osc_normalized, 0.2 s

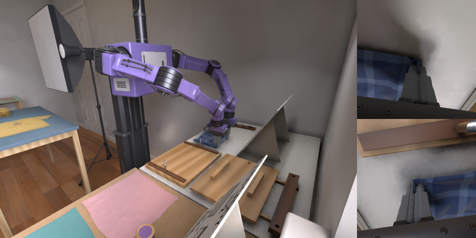R 446 89 797, 1 10 -99, -99 11 0, 4. L 460 204 799, -1 -11 -99, 99 -11 0, 4. Base. Camera 721 -742 1239, -50 80 -32, 85 52 -3

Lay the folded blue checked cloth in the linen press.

[-0.013, 0.003, 0.063, 0.000, 0.000, 0.000, 1.00, -0.011, 0.002, 0.069, 0.000, 0.000, 0.000, 1.00, 0.000, 0.000, 0.000]
